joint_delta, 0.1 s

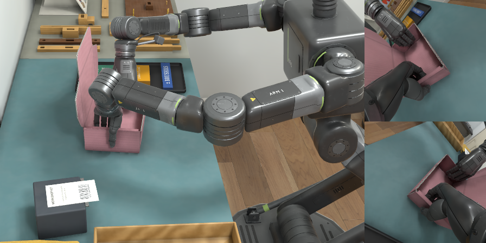R joints 77 27 -60 75 84 -84 -51, 571 -111 812, 6 -19 -98, -2 98 -19, 5, tips 15 37 124, 20 58 125, 4 56 124, -12 57 120, -27 55 109. L joints 90 21 -79 54 102 -78 -67, 620 110 814, 7 18 -98, 10 98 19, 6, tips 16 -39 122, 21 -60 124, 4 -61 124, -12 -61 120, -28 -61 109. Torso joints 193. Base. Camera 611 1386 1722, -12 -83 -55, -99 10 5

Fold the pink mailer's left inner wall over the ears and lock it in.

R499499499498500500498495t497516494i500490496m500495498r500500500l500500500 L500498500500500500501502t500501500i500499500m499499500r500497500l500498500
